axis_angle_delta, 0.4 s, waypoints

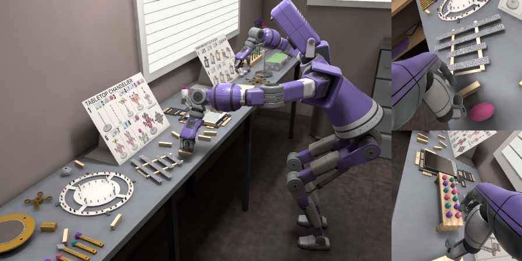R 471 -229 154, 0 0 -100, 70 71 0, 39, tips 15 10 116, 15 84 117, 6 43 74, -10 40 66. L 618 504 42, 2 -17 -98, -26 -95 16, 11, tips 18 -29 106, 18 -65 107, 6 -44 74, -10 -40 66. Base. Camera 256 1870 827, 21 -87 -45, -98 -22 -3

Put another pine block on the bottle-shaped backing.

right position: -0.1 0.0 0.0; gripper: 4.0; thumb: 0.0 0.0 0.0; index: 0.0 0.0 -0.1; middle: 0.0 0.0 0.0; ring: 0.0 0.0 0.0
left position: 1.2 0.3 -3.0; rotation: 0.72 -0.65 0.24 0.4; thumb: 0.0 0.0 0.0; index: 0.0 0.0 0.0; middle: 0.0 0.0 0.0; ring: 0.0 0.0 -0.1
base: 0.0 0.0 0.0
